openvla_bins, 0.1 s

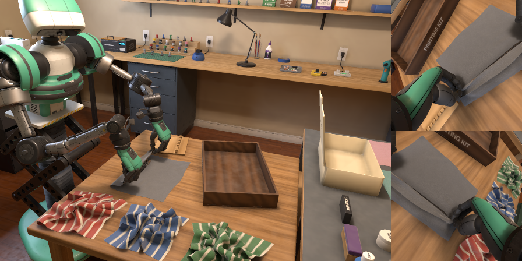R -260 174 1128, -43 77 47, 87 49 -2, 0, tips 16 49 120, 25 56 125, 5 51 122, -10 43 56, -22 42 51. L -182 83 1331, -41 75 53, -81 -56 16, 0, tips 17 -43 123, 24 -55 125, 5 -51 123, -10 -43 56, -22 -42 51. Base. Camera 1425, 4 -91 -42

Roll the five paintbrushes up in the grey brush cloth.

129 129 128 129 128 129 0 128 128 128 128 128 128 128 128 128 128 128 128 128 128 128 129 129 128 128 128 129 0 128 128 128 128 128 128 128 128 128 128 128 128 128 128 128 128 128 128
